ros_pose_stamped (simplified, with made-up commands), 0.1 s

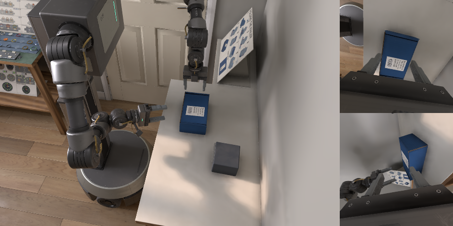R 371 -122 135, 89 43 -13, -14 -1 -99, 70. L 500 39 166, 4 0 -100, 100 1 4, 80. Base. Camera 542 -981 1156, -10 64 -76, 99 16 0
right_pose: {position: {x: 0.3706, y: -0.1222, z: 0.1348}, orientation: {x: -0.625, y: 0.418, z: -0.335, w: 0.567}}
right_gripper: {position: 0.0704}
left_pose: {position: {x: 0.5001, y: 0.0391, z: 0.1663}, orientation: {x: 0.705, y: 0.709, z: 0.012, w: 0.015}}
left_gripper: {position: 0.0796}
base: {forward: 0.0000, left: 0.0000, turn_left: 0.000}

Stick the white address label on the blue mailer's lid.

right_pose: {position: {x: 0.3699, y: -0.1295, z: 0.1376}, orientation: {x: -0.624, y: 0.418, z: -0.336, w: 0.568}}
left_pose: {position: {x: 0.4995, y: 0.0683, z: 0.1831}, orientation: {x: 0.705, y: 0.709, z: 0.011, w: 0.012}}
base: {forward: 0.0001, left: 0.0000, turn_left: 0.000}
